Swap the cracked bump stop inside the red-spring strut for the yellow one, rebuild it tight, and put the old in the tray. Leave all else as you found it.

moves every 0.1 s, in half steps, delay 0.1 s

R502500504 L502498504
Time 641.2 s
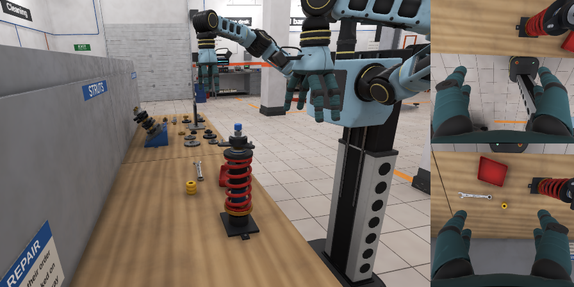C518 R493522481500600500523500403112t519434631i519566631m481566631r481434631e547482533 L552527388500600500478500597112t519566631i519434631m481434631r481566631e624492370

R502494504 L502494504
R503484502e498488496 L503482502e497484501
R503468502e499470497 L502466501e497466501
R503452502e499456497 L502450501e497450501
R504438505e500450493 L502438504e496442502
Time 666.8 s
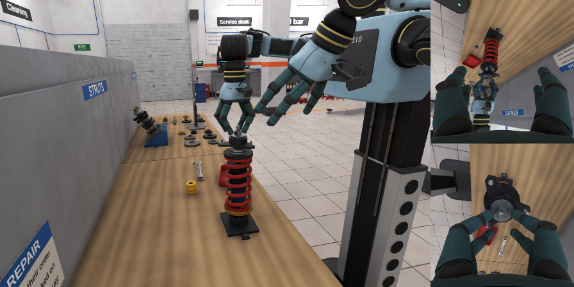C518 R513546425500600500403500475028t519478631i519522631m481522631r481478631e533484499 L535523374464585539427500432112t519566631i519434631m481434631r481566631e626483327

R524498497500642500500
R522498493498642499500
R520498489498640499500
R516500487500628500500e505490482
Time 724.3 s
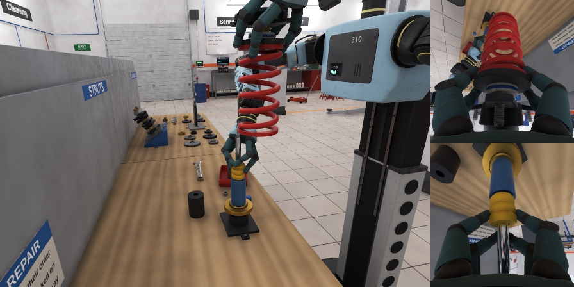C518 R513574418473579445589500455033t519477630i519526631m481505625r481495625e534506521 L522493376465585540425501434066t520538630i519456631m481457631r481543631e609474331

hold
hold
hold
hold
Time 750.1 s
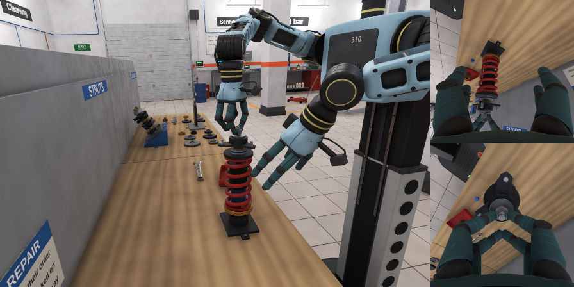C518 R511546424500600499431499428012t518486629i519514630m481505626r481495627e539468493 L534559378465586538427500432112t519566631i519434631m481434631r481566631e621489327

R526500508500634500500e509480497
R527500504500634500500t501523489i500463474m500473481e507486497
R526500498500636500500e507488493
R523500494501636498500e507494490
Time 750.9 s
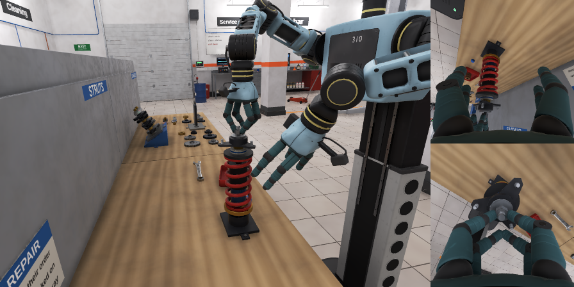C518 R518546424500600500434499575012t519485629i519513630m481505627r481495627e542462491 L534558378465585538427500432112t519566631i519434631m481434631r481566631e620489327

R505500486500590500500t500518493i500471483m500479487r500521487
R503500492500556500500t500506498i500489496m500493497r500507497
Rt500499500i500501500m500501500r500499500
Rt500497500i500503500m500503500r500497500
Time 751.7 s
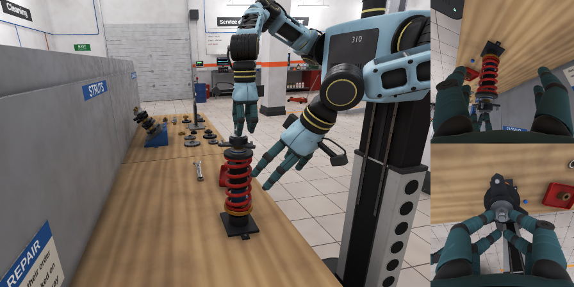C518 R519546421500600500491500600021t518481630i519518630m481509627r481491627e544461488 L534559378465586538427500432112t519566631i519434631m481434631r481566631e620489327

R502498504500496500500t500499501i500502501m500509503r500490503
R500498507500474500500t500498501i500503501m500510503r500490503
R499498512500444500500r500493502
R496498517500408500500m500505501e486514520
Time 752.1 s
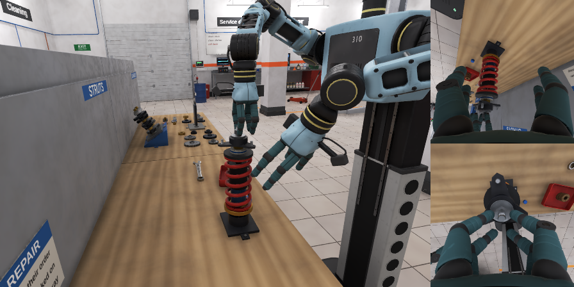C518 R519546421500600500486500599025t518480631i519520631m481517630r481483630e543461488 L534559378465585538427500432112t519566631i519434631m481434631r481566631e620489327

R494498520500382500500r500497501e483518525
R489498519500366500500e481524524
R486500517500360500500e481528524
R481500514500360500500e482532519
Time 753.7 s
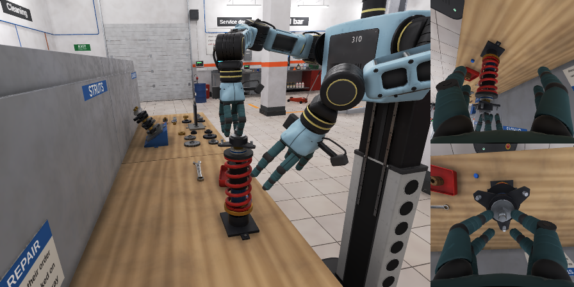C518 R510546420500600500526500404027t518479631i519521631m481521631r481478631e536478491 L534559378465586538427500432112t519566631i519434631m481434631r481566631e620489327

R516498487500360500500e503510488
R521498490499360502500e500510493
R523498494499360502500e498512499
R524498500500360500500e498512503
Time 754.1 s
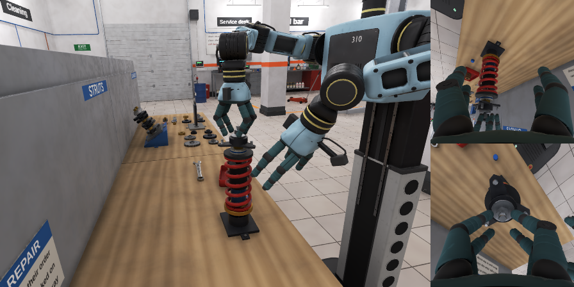C518 R513546417500600500591500458027t518479631i519521631m481521631r481478631e536480489 L534559378465586538427500432112t519566631i519434631m481434631r481566631e620489327

R523498506500362500500e497506508
R520498509500380500500e497502508
R516500509500406500500t500504500i500495500m500496500r500505500
R510498507500444500500
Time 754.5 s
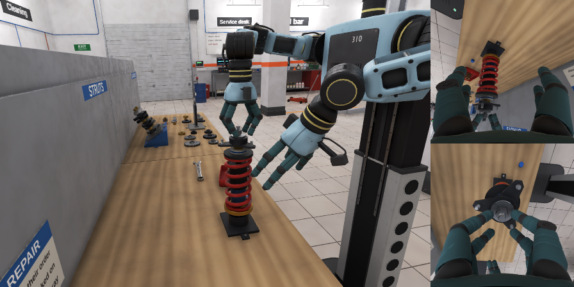C518 R516546417500600500592500539027t518479631i519521631m481521631r481478631e536481491 L534559378465586538427500432112t519566631i519434631m481434631r481566631e620489327

R507498505500474500500t500504500i500495500r500506500
Rt500504500i500495500m500496500r500505500
Rt500504500m500496500
Rt500509496i500486494m500487495r500514494
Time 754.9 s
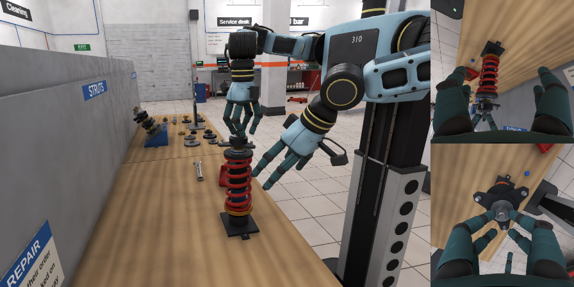C518 R518545417500600500579500561018t518483631i519516631m481517631r481484631e535482491 L534559378465585538427500432112t519566631i519434631m481434631r481566631e620489327

Rt500521490i500469482m500470484r500530482
Rt500526485i500461473m500465476r500536474
Rt500523488i500465478m500476484r500524483
R502498504t500522489i500466480m500477486r500523486
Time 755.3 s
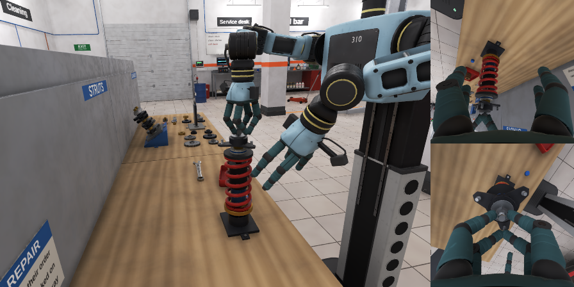C518 R517546417500600500579500561012t518486630i519514630m481506627r481496626e535482491 L534559378465586538427500432112t519566631i519434631m481434631r481566631e620489327

Ri500467481m500478487r500522487
Rt500521490i500468481m500479487r500521487
Ri500469482m500480488
Rt500519491i500470483m500481488r500519488
R501498503500504500500t500518492i500472485m500483490r500518489
R499498502500526500500r500517490
R494498498500556500500t500517493i500473486m500484491
R488498499499592502500r500516491e503496488
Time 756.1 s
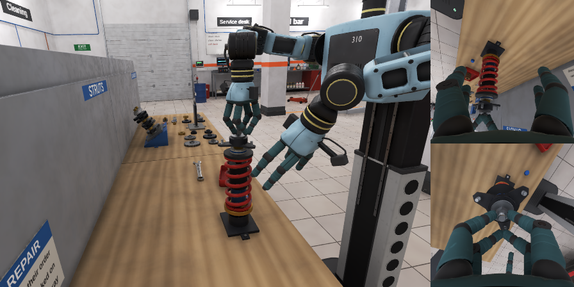C518 R517546417500600500582500557013t518485630i519514630m481506627r481496627e535482491 L534559378465585538427500432112t519566631i519434631m481434631r481566631e620489327

R484498499499618502500i500474486e505494486
R482498502500632500500t500516493i500474487m500485492r500515491e505494489
R479498505500638500500i500475487m500486492e506492492
R480498511500640500500i500475488m500486493r500514492e503492495
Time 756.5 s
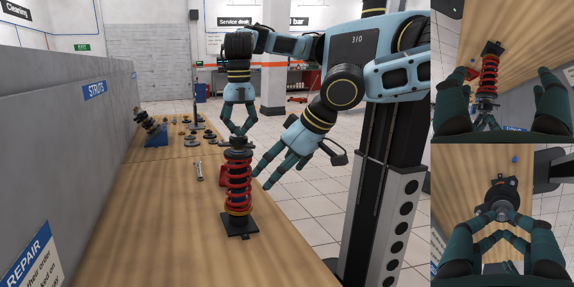C518 R514546416500600500600500496013t518485630i519514630m481506627r481496627e536481490 L534559378465585538427500432112t519566631i519434631m481434631r481566631e620489327

R483498515499640502500t500515494i500476488e501492503
R486498520500640500500e500492507
R489498524500640500500e499490509
R493498524500640500500e499486512
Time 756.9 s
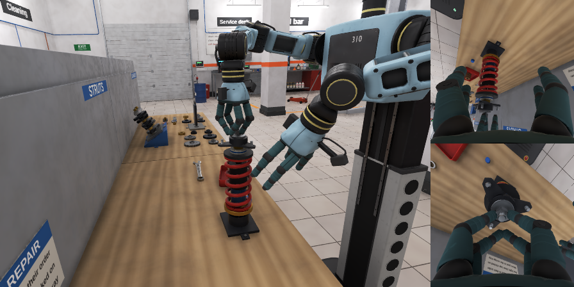C518 R511546418500600500562500421013t518485630i519514631m481506628r481496627e536479490 L534559378465586538427500432112t519566631i519434631m481434631r481566631e620489327

R499498526500640500500t501514494m500487493r500513493e500482514
R504498527500640500500i500477489e500482514
R509500526500640500500m500488494r500512494e500482514
R513498523500640500500e502478511
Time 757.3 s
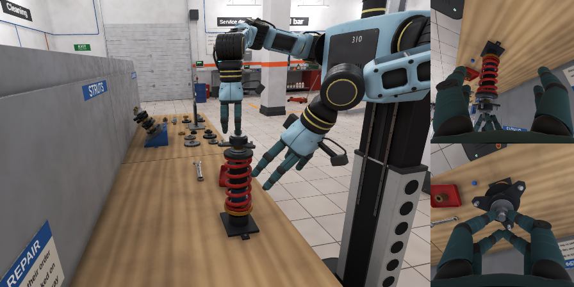C518 R510546422500600500480500402013t519485630i519514631m481506628r481496627e536476493 L534559378465586538427500432112t519566631i519434631m481434631r481566631e620489327

R517498521500640500500e503476509
R520498516500640500500e505476506
R523500513499640497500e507476500
R524498507498640499500e511474495
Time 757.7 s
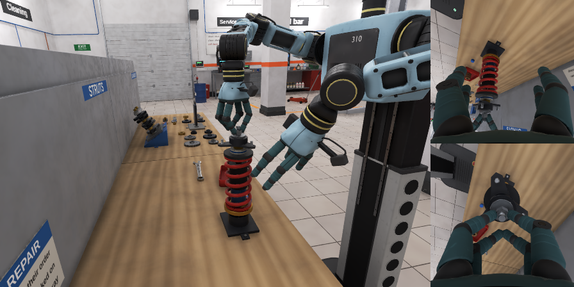C518 R512546425499600500412499452013t519485630i519514631m481506628r481495628e537471496 L534559378465585538427500432112t519566631i519434631m481434631r481566631e620489327

R525498503500640500500e512474489
R524498497500640500500e513476485
R523498494500640500500e516474480
R520498489498640499500e518476474
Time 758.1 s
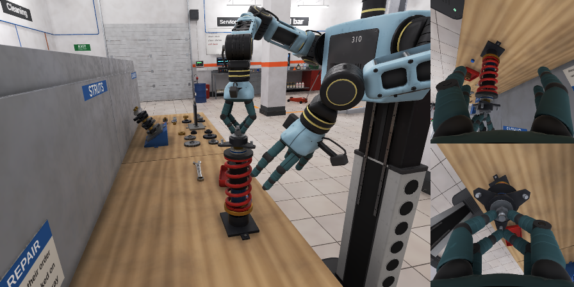C518 R516546425500600500407500536013t519485630i519514631m481506628r481495628e539466495 L534559378465586538427500432112t519566631i519434631m481434631r481566631e620489327

R516498487498636499500e519478469
R512498486498618499500
R508498488500594500500t500510496i500483492m500491495r500509495
R506498495500558500500t500503499i500494498m500497499r500503499
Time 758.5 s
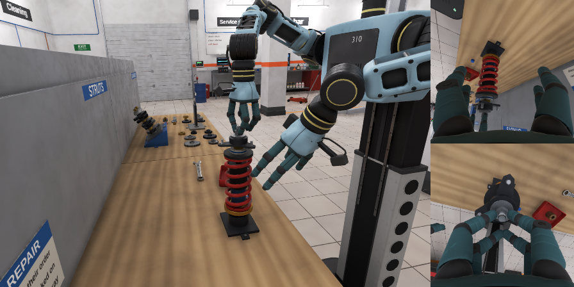C518 R519546422500600500463500593013t519485630i519514631m481506628r481495628e542462490 L534559378465585538427500432112t519566631i519434631m481434631r481566631e620489327

R503498499t500499500i500501500m500501500r500499500
Rt500497500i500503500m500503500r500497500
Rt500495500i500505500m500505500r500495500
Rt500493500i500506500m500510502r500488502
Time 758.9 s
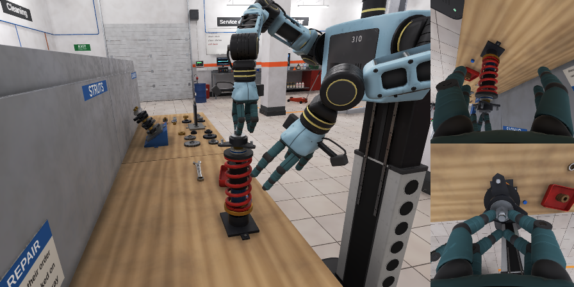C518 R519546421500600500488500599017t519483630i519516631m481508628r481494628e543461489 L534559378465586538427500432112t519566631i519434631m481434631r481566631e620489327

Rt500495500m500510502r500488502
Rt500499500i500503500m500509502r500489502
R502500504500496500500t500501501m500506502r500493502
R501500506500474500500
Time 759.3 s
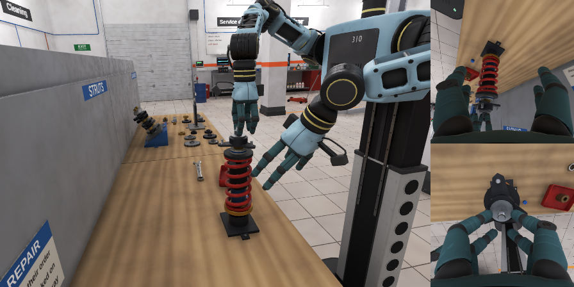C518 R519546421500600500487500599029t519477630i519522631m481518630r481483630e543461489 L534559378465586538427500432112t519566631i519434631m481434631r481566631e620489327

R499498512500444500500
R496498517500408500500e488514518
R491498520500382500500m500501500r500499500e484518523
R489500519500366500500e483524522
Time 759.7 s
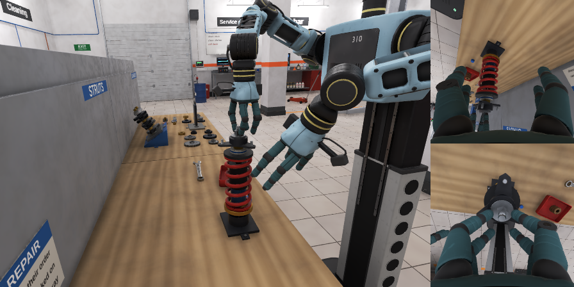C518 R519546423500600500459500591028t519478631i519522631m481521631r481479631e542463491 L534559378465585538427500432112t519566631i519434631m481434631r481566631e620489327

R484500516500360500500e481530524
R482500512500360500500e483532518
R480500508500360500500e485532511
R479498502500360500500e488532504
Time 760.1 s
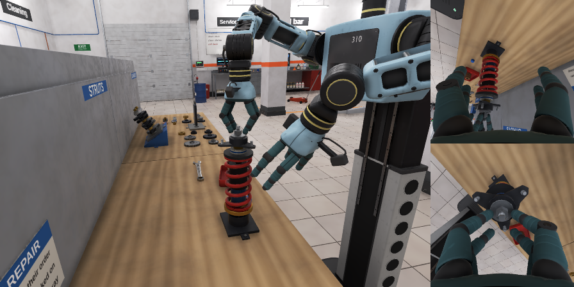C518 R516546425500600500405500530028t519478631i519522631m481522631r481478631e539467495 L534559378465586538427500432112t519566631i519434631m481434631r481566631e620489327

R480500498500358500500e489534498
R482500495500358500500e492532494
R485500490500358500500e495530487
R489498485497360501500e497524483
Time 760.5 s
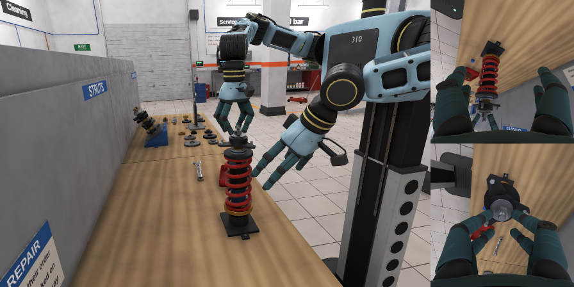C518 R512546425500600500416500447028t519478631i519522631m481522631r481478631e536473495 L534559378465586538427500432112t519566631i519434631m481434631r481566631e620489327

R492500483500360500500
R495498482499360502500
R501500481500358500500e502522480
R505500482500358500500e504516481
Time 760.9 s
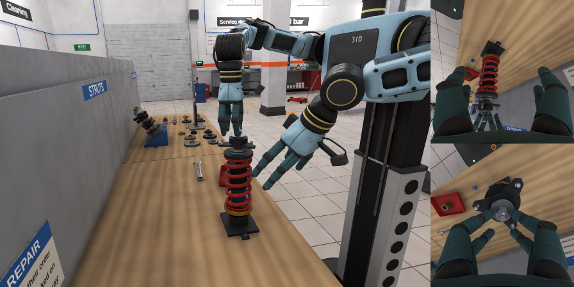C518 R510546421500600500486500401028t519478631i519522631m481522631r481478631e536477493 L534559378465586538427500432112t519566631i519434631m481434631r481566631e621489327

R510498482500360500500e504516481
R516498484499360502500e500518486
R519498486499360502500e501512491
R522498493499358502500e499510494
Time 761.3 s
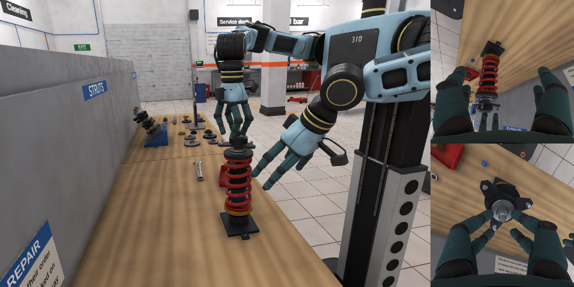C518 R511546418500600500567500426028t519478631i519522631m481522631r481478631e536480490 L534559378465586538427500432112t519566631i519434631m481434631r481566631e620489327

R524500497500358500500e499508497
R523500501500360500500e498510503
R524500504500364500500e497508508
R519498508500382500500e496508509
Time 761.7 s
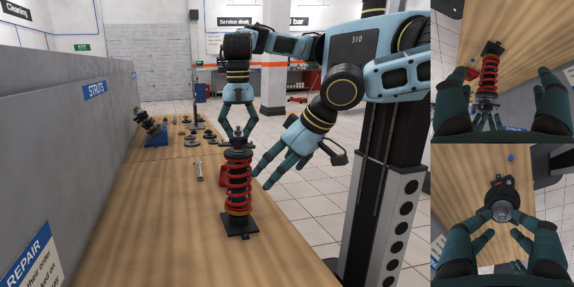C518 R515546416500600500600500504028t519478631i519522631m481522631r481478631e536481490 L534559378465586538427500432112t519566631i519434631m481434631r481566631e620489327

R516498509500406500500t500506500i500495500m500495500r500505500e497506508
R510498507500442500500
R505500506t500506500m500495500r500505500
Rt500504500i500495500m500495500r500505500
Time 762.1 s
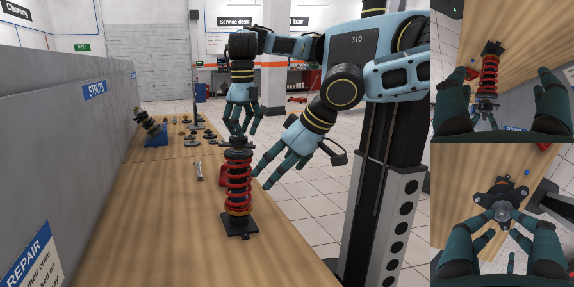C518 R517546417500600500579500561021t519482631i519519631m481519631r481481631e535482491 L534559378465586538427500432112t519566631i519434631m481434631r481566631e620489327

Rt500504499i500496499m500495499r500505499
Rt500511495i500485494m500485494r500515494
Rt500518491i500475487m500476487r500524487
Rt500516492i500478489m500481490r500519490
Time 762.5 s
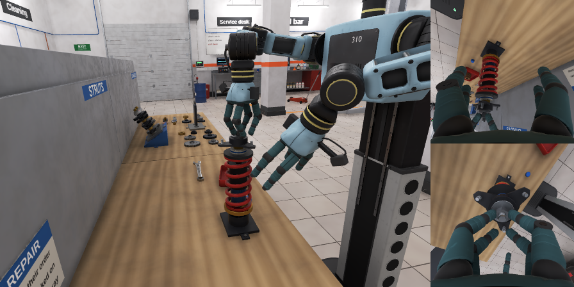C518 R517546417500600500577500563015t519485631i519516631m481512630r481488630e535482492 L534559378465586538427500432112t519566631i519434631m481434631r481566631e620489327

Rt500516493i500479490m500488494r500512494
Rt500515494i500479491m500489495r500511495
Ri500478490m500488494r500512494
Rt500516494
R502498504500504500500t500515494i500479491m500489495r500511495
R499498502500526500500
R496498499500556500500t500514495i500481492m500491496r500509496
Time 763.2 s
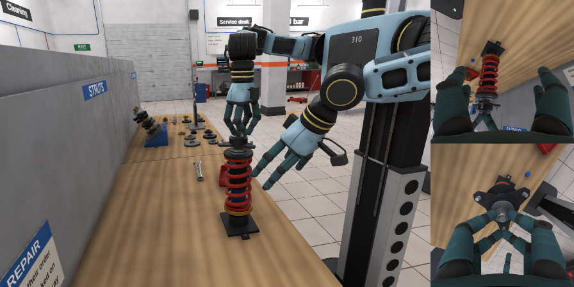C518 R517546417500600500578500563013t519486631i519515630m481506627r481494627e535482492 L534559378465585538427500432112t519566631i519434631m481434631r481566631e621489327

R489498498500592500500t500513495i500483493m500492496r500508496e505498486
R484498499500618500500t500512496i500485494m500494497r500506497e506494485
R482498502500634500500t500510496i500487495m500496498r500504498e506490487
R481498506500640500500t500509497i500488496m500497499r500503499e504494491
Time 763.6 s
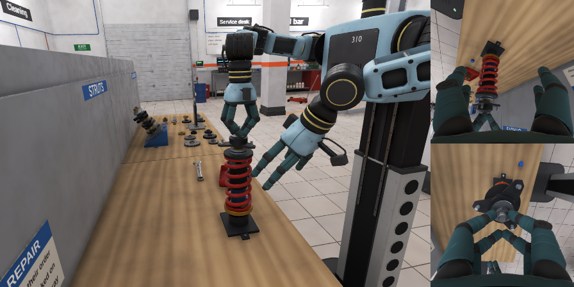C518 R515546416500600500598500520014t519486631i519515630m481506628r481494628e536482490 L534559378465586538427500432112t519566631i519434631m481434631r481566631e620489327

R480498511500642500500i500489496m500498499r500502499e502496497
R483498515499642502500t500508497i500490496m500499499r500501499e500494500
R488498518500640500500m500499500r500501500e501488506
R490498522500640500500t500507498i500491497m500499500r500501500
